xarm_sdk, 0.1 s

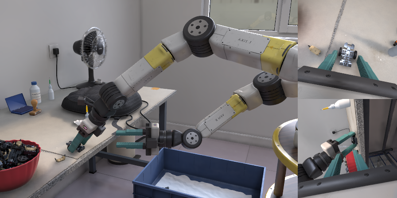R 543 592 53, 37 93 0, 0 0 -100, 36. L 617 734 21, 42 44 -80, 72 -70 0, 60. Camera -427 851 507, 89 -34 -29, -36 -93 0
right.set_servo_cartesian([543.2, 592.0, 52.8, -90.1, -0.1, -21.6])
right.set_gripper_position(278)
left.set_servo_cartesian([616.6, 733.8, 21.2, -180.0, -37.3, 45.9])
left.set_gripper_position(460)

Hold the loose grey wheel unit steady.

right.set_servo_cartesian([543.2, 591.9, 52.7, -90.1, -0.1, -21.6])
left.set_servo_cartesian([607.7, 726.2, 19.1, -180.0, -35.4, 46.0])
